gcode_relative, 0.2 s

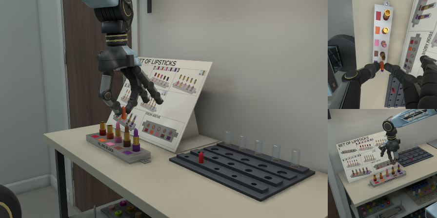R 526 219 141, 7 -1 -100, 100 -4 7, 8, tips 0 -17 176, 30 106 171, 0 14 178, -30 111 168. Camera -8 -517 327, 67 71 -21, 73 -69 0

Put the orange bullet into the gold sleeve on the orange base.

G91 G1 X6.7 Y50.1 Z-7.2 A0.0 B0.0 C0.0 S0.0
